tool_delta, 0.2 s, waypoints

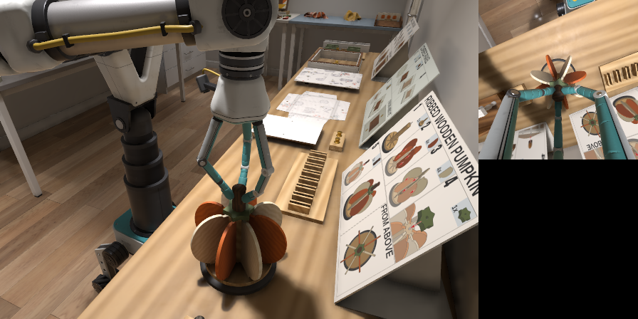R 3 327 413, -1 100 0, 96 0 28, 15, tips 0 -14 198, 11 7 198, -13 7 199. Camera 1303, 1 53 85, 100 -1 0

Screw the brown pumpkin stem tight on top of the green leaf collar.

R500501499500500468503t500498500i502501500m498501500
